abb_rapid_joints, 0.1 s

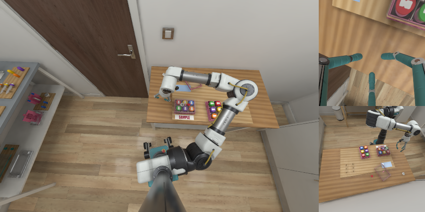R joints 132 46 -113 114 -80 75 91, 518 -119 114, 25 4 -97, -87 45 -21, 50, tips 0 -32 199, 27 15 200, -27 16 200. Torso joints 249. Base. Camera 147 -18 896, 35 -7 -93, -21 -98 0
MoveAbsJ [131.9,45.6,-113.0,113.7,-79.8,74.6,90.8], vmax, fine, tool0;
g_MoveTo 50.3;
Set_thumb [0.0,-31.7,199.4];
Set_index [27.2,15.4,199.5];
Set_middle [-27.3,15.9,199.8];
Set_torso [248.7];
Set_base [0.0,0.0,0.0];

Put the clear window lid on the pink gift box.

MoveAbsJ [131.9,52.4,-114.3,111.1,-83.2,77.4,73.8], vmax, fine, tool0;
g_MoveTo 50.4;
Set_thumb [0.0,-31.8,199.4];
Set_index [27.3,15.4,199.5];
Set_middle [-27.4,16.0,199.7];
Set_base [0.0,0.2,0.0];
